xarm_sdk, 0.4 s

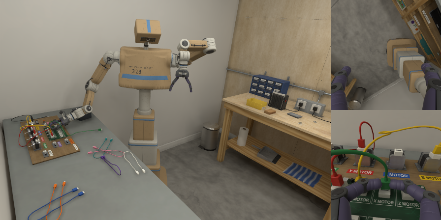R 337 -677 46, 58 -76 -29, -79 -61 2, 11, tips 0 -14 129, 0 13 130. L 313 264 377, 0 0 -100, 0 -100 0, 126, tips 0 75 146, 0 -74 147. Base. Camera 1753 66 814, -92 6 -38, 4 100 6
right.set_servo_cartesian([336.5, -676.9, 45.9, 175.5, -73.1, -48.0])
right.set_gripper_position(71)
right.move_thumb(0.0, -14.2, 129.1)
right.move_index(0.0, 13.0, 130.1)
left.set_servo_cartesian([313.4, 263.7, 377.0, 179.9, 0.1, 0.1])
left.set_gripper_position(850)
left.move_thumb(0.0, 74.6, 146.0)
left.move_index(0.0, -74.0, 146.6)
base.move(0.0, 0.0, 0.0)

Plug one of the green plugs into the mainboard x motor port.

right.set_servo_cartesian([337.4, -677.2, 39.5, 175.6, -69.6, -48.1])
right.set_gripper_position(0)
right.move_thumb(0.0, 0.5, 120.3)
right.move_index(0.0, -10.6, 114.2)
left.set_servo_cartesian([313.4, 264.1, 377.0, 180.0, 0.1, 0.1])
